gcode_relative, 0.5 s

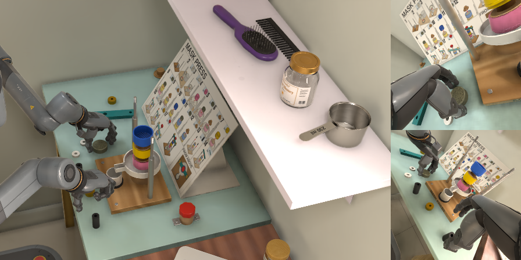R 308 -139 81, 0 0 -100, 91 42 0, 69, tips 16 4 124, 27 89 125, 6 89 125, -13 40 67. L 387 131 14, 0 0 -100, -94 -35 0, 55, tips 17 -11 124, 27 -82 125, 6 -82 125, -13 -40 66. Base. Camera 139 -1202 1350, 29 67 -68, 94 -32 8

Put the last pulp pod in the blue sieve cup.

T1 G91 G1 X0.0 Y0.0 Z0.0 A0.0 B0.0 C0.0 S68.9
T2 G91 G1 X0.1 Y0.1 Z-2.0 A0.0 B0.0 C0.0 S45.6
T2 M100 (thumb) -0.2 -3.7 0.0
T2 M100 (index) -0.3 5.6 0.0
T2 M100 (middle) 0.0 5.2 0.0
